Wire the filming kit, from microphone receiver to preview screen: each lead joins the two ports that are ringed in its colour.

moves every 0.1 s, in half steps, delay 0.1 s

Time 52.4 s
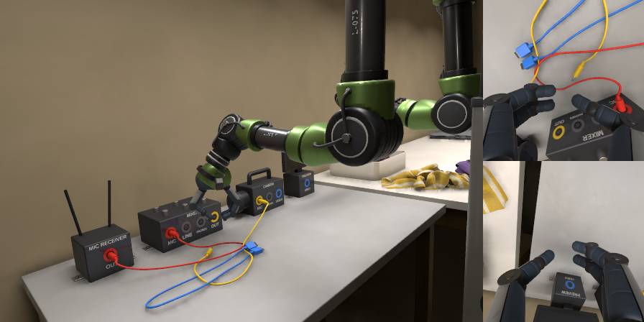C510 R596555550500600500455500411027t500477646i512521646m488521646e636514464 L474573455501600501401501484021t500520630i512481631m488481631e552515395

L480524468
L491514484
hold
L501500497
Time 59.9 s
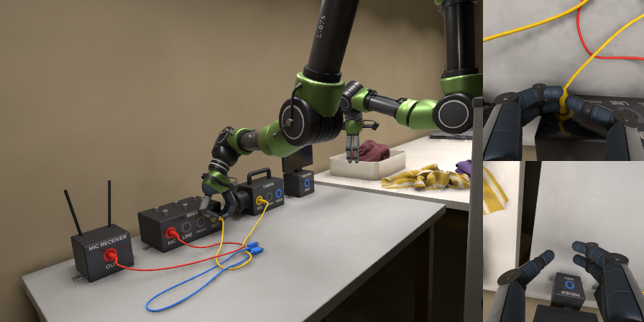C510 R596555549500600500455500411027t500477646i512521646m488521646e636514464 L475582485499600501425500434003t500510626i512491629m488490630e532509425

L497496504500500500500
L501500497498500496500
L503500496
hold
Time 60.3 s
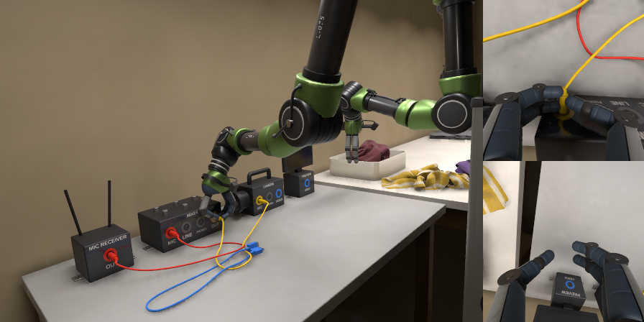C510 R595555550500600500455500411027t500477646i512521646m488521646e636514464 L475582485500600500425501434003t500510626i512491629m488490630e533509425

hold
hold
Lt500487491i500511493m500512492
Lt500496497i500503497m500504496
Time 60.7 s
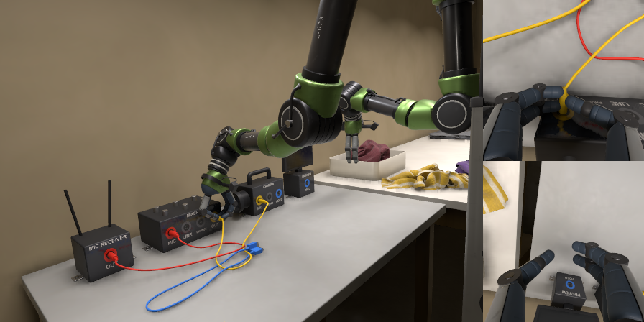C510 R596555550500600500455500411027t500477646i512521646m488521646e636514464 L475582485501600501425501434003t500511626i512491629m488490630e533510424

Lt500506502i500493501m500494500
Lt500510503i500489501m500491500
Lt500510503i500489501m500491501
Lt500507502i500494501
Lt500502501m500498501
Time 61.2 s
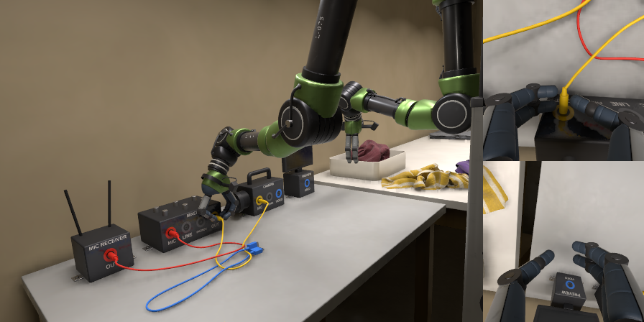C510 R596555550500600500455500411027t500477646i512521646m488521646e636514464 L475582485501600500425501434022t500520629i512481630m488481630e533510424

hold
Lt500499500
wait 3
L503494496
L509486491
L517474481
L525462470500502500500
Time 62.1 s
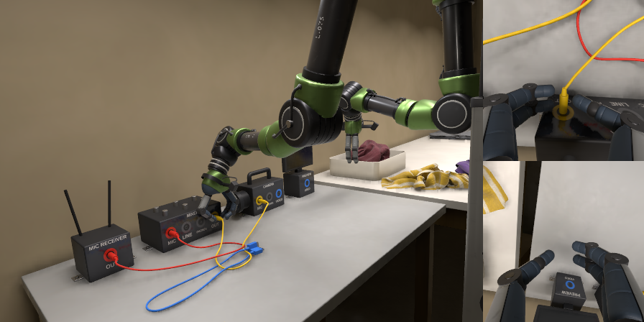C510 R596555550500600500455500411027t500477646i512521646m488521646e636514464 L476581484501600500425501434023t500521630i512480631m488480631e534510423

L533458461500512500500t500508500i500492500m500492500
L540460453500524500500t500509500i500491500m500491500
L542470447500540500500
L543484445500556500500
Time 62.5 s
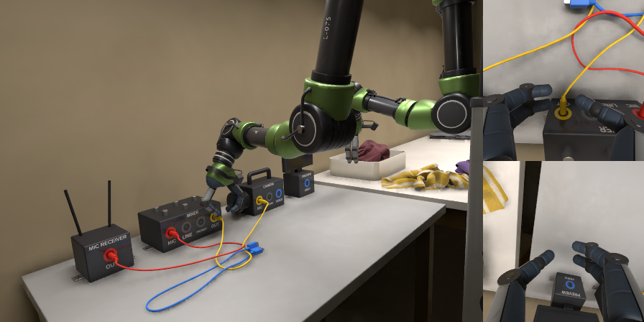C510 R596555550500600500455500411027t500477646i512521646m488521646e636514464 L481575478501600501420501440037t500528630i512473631m488473631e541513412

L540498444500570500500
L540508444500578500500
L540512444500582500500
L539512442501584502500
